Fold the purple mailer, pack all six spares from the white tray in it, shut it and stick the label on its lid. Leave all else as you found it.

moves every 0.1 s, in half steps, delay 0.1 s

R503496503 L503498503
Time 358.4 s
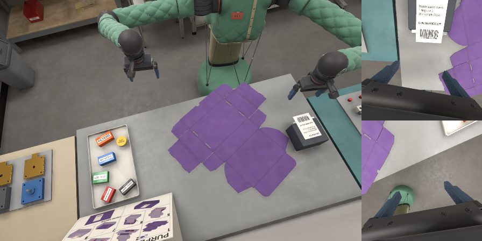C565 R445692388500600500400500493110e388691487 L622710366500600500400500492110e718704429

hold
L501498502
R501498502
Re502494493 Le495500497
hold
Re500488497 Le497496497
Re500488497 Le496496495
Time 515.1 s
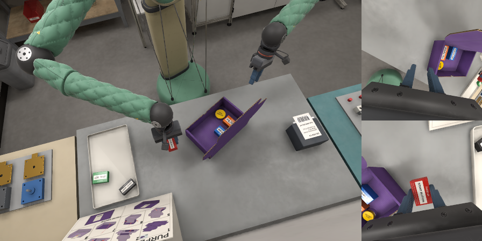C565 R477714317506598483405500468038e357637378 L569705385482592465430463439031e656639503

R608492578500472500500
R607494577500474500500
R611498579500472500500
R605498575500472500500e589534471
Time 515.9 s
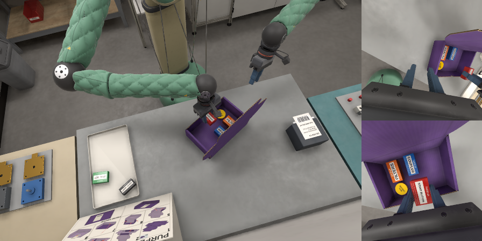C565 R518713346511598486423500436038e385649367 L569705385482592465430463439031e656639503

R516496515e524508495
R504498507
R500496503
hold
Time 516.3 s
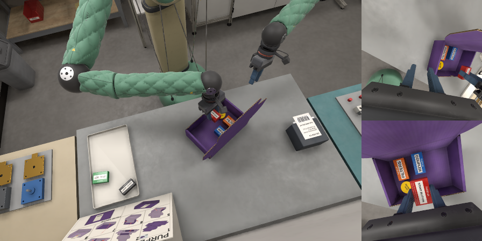C565 R521713348511598487425500434038e389650366 L569705385482592465430463439031e656639503

hold
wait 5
R498498501
hold
hold
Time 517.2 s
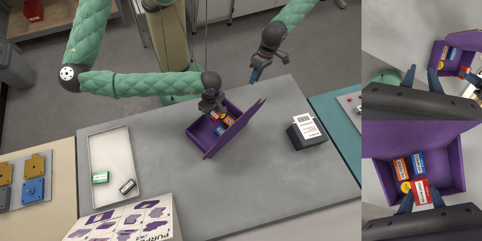C565 R521713348511598487425500434038e389650366 L569705385482592465430463439031e656639503

R501496504
R501500504
R500522506
R497548505
R495572507
R497580505
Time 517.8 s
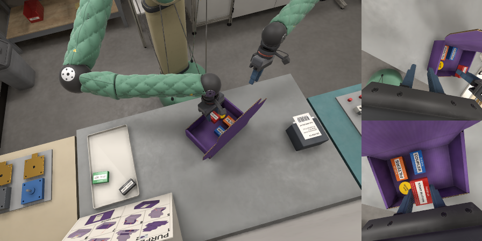C565 R521719348511599487425500434038e389653367 L569705385482592465430463439031e656639503

R498574507
R498560504e515524505
R500544503
R501536502499500498515
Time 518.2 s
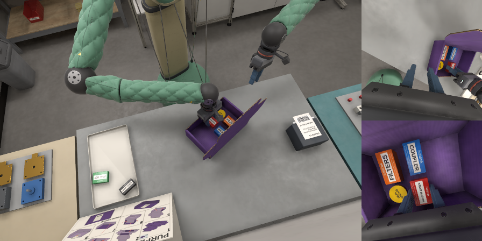C565 R520734349511599487425500434038e390659369 L569705385482592465430463439031e656639503

R501518502499500498512
R500506503
hold
R500492503
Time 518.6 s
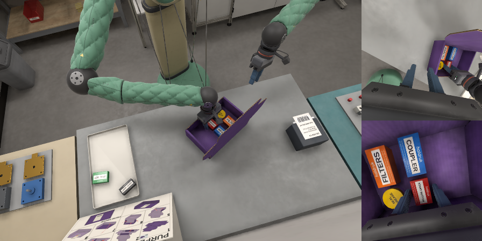C565 R520740349512598487425500434051e390661370 L569705385482592465430463439031e656639503

R500470503
R500444503
R501414502
R500396497500502500503e506462482
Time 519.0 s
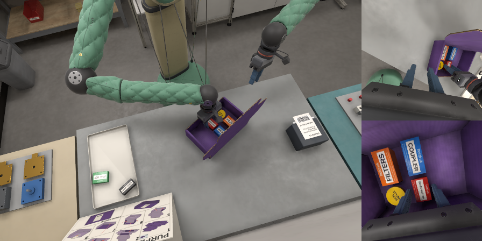C565 R520735349512598486425500434050e389659370 L569705385482592465430463439031e656639503

R479400479501512502500
R450418458501524502500
R422454441500534500500
R407480430500542500500
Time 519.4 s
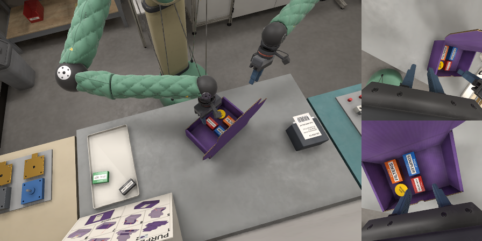C565 R515716344510598486420500440053e384650368 L569705385482592465430463439031e656639503

R398496425500546500500e445478516
R398498425500546500500e446478518
R400498428500544500500e455484518
R399500426500546500500e459484517
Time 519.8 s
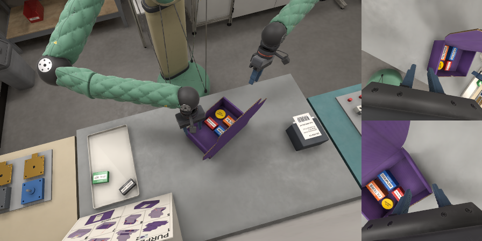C565 R495713329506598484405500468053e371644372 L569705385482592465430463439031e656639503

R403502428498544501500e468488515
R400506428498544501500e472488514
R400512428500544500500e476492513
R399512426500546500500e482496510
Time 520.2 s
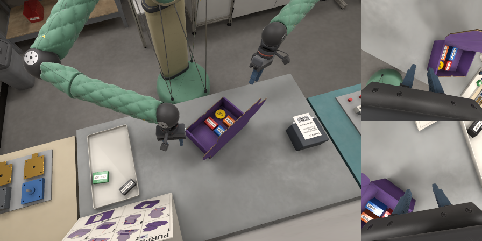C565 R474715313500598483400500500053e360640377 L569705385482592465430463439031e656639503

R399514426498546501500e488500508
R400512428498546501500e493496504
R401514429500544500500
R401512429500544500500
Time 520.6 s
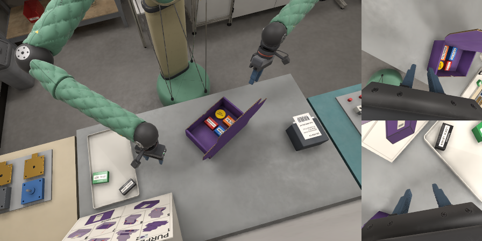C565 R453718297494599484405500533053e355637380 L569705385482592465430463439031e656639503

R403514431498544501500
R404512430498544501500
R418510442498538501500
R432508453497530500500
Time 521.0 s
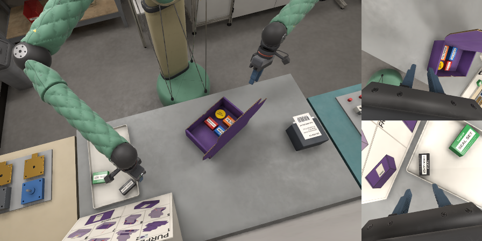C565 R432722282490599487421500561053e353637381 L569705385482592465430463439031e656639503

R455504470497520500500
R474500483498512501500
R490496495
hold
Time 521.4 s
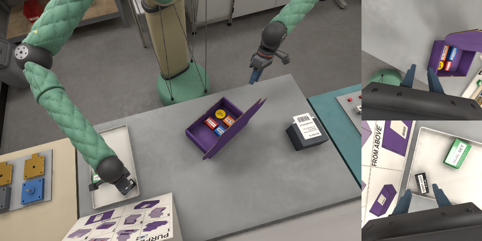C565 R421724274488599488432500573053e354638380 L569705385482592465430463439031e656639503

R500494503500500500500
hold
hold
hold
hold
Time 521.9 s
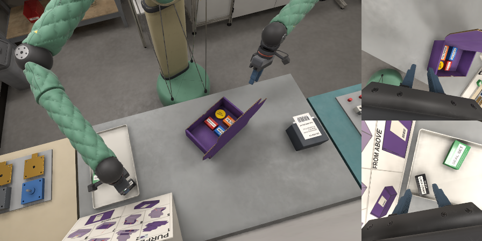C565 R421724274487599488432500573053e354638380 L569705385482592465430463439031e656639503

hold
R501496504
hold
hold
R501494502
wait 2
R501520504e522512489
